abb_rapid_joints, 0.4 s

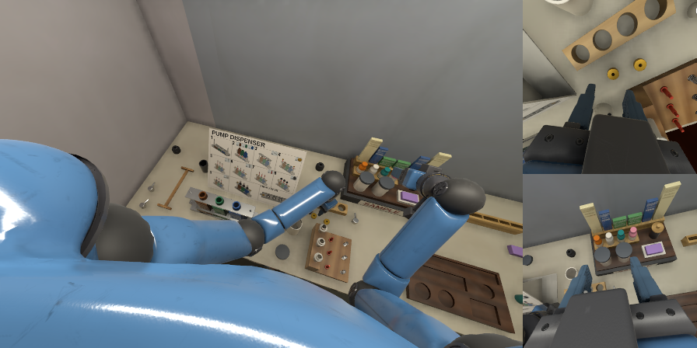R joints 17 9 133 10 -98 -9, 542 -312 1157, 70 -2 -71, -3 -100 0, 61. L joints -39 24 74 0 -96 -1, 470 -102 904, 2 -1 -100, -64 -77 -1, 44. Torso joints 777. Base. Head 18 58. Camera 96 20 1688, 50 16 -85, 31 -95 0
T_ROB_R: MoveAbsJ [16.6,9.2,132.8,10.4,-98.3,-8.9], vmax, fine, tool0;
T_ROB_R: g_MoveTo 61.3;
T_ROB_L: MoveAbsJ [-39.3,23.6,73.8,-0.4,-96.2,-0.6], vmax, fine, tool0;
T_ROB_L: g_MoveTo 44.3;
Set_torso [777.0];
Set_base [0.0,0.0,0.0];
Set_head [17.8,58.3];

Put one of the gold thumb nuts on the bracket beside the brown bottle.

T_ROB_R: MoveAbsJ [16.6,9.2,132.8,10.5,-98.3,-8.9], vmax, fine, tool0;
T_ROB_L: MoveAbsJ [-39.8,25.7,63.8,0.0,-89.5,10.9], vmax, fine, tool0;
